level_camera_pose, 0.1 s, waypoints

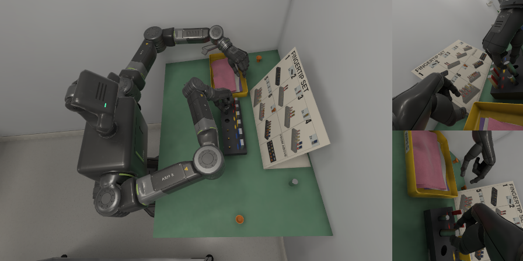R 31 764 498, 29 91 -29, 75 -3 66, 6, tips 16 32 124, 16 59 125, 7 45 62, -10 43 56, -22 41 51. L 115 732 657, 31 87 -39, -55 50 67, 14, tips 15 -26 124, 15 -68 126, 6 -43 74, -10 -40 66, -21 -39 60. Base. Camera 846, -13 89 45, 99 14 0
R508691374529591471575497566006t500500500i500500500m500500500r500500500l500500500 L529683414531587461445550567014t500500500i500500500m500500500r500500500l500500500 B500500500

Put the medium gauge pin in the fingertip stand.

R508692375529591471575497566000t501513496i502488496r500499501 L529683414532587461445550567015i500501500r500500499
